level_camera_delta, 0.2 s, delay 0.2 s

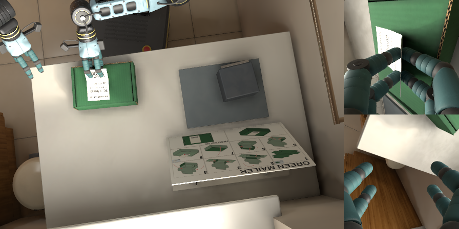R -463 1164 301, 4 91 -42, 64 -35 -68, 75, tips 18 -45 131, 19 46 131, -19 46 131, -19 -46 131. L -260 1241 287, 7 72 -69, -7 69 72, 0, tips 19 6 129, 19 -6 130, -19 -7 130, -19 5 130. Base. Camera 2134, 0 99 12, 100 0 0

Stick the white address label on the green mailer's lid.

R500500500500500500501t500500500i500500500m500500500r500500500 L500506500502500500500t500495497i500512494m500514492r500488494 B500500500
